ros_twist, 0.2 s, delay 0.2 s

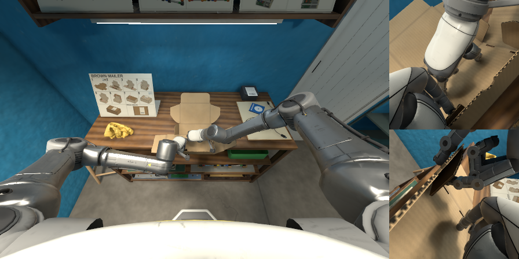R 590 5 834, 44 0 -90, 7 100 3, 72, tips 9 -10 132, 16 109 135, 6 47 80, -11 44 71. L 489 71 866, 0 0 -100, -97 26 0, 5, tips 16 -36 133, 17 -68 134, 7 -48 68, -11 -47 61. Base. Head 0 52. Camera 128 1 1543, 61 0 -79, 0 -100 0

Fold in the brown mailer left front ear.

right_twist: {linear: {x: 0.000, y: 0.000, z: 0.000}, angular: {x: 0.00, y: 0.00, z: 0.00}}
right_gripper: {position: 0.057}
right_thumb: {thumb_x: 0.000, thumb_y: 0.000, thumb_z: 0.000}
right_index: {index_x: 0.000, index_y: 0.000, index_z: 0.000}
right_middle: {middle_x: 0.000, middle_y: 0.000, middle_z: 0.000}
right_ring: {ring_x: 0.000, ring_y: 0.000, ring_z: 0.000}
left_twist: {linear: {x: -0.005, y: 0.002, z: 0.002}, angular: {x: 0.00, y: 0.00, z: 0.00}}
left_gripper: {position: 0.003}
left_thumb: {thumb_x: 0.000, thumb_y: 0.000, thumb_z: 0.000}
left_index: {index_x: 0.000, index_y: 0.000, index_z: 0.000}
left_middle: {middle_x: 0.000, middle_y: 0.000, middle_z: 0.005}
left_ring: {ring_x: 0.000, ring_y: 0.002, ring_z: 0.007}
cmd_vel: {linear: {x: 0.000, y: 0.000}, angular: {z: 0.00}}
head: {pan: 0.00, tilt: 0.00}
